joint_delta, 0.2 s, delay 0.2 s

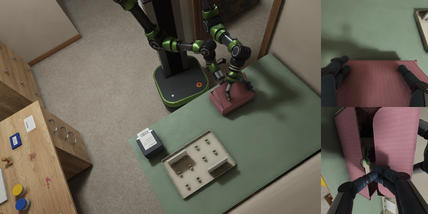R joints -41 18 90 -9 -94 31, 598 120 950, 83 11 -55, 55 8 83, 0, tips 0 -2 141, 12 4 144, -12 5 143. L joints 1 20 91 37 -79 83, 706 173 967, 55 7 -83, 6 -100 -4, 109, tips 0 62 146, 12 -64 147, -12 -62 147. Torso joints 666. Base. Camera 1245 -246 2189, -47 -2 -88, 33 92 -19

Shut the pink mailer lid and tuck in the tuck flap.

R500500500500500500505t500490505i500507503m500505503 L501500500501499500504t500502500i500501500m500498500 B500500500
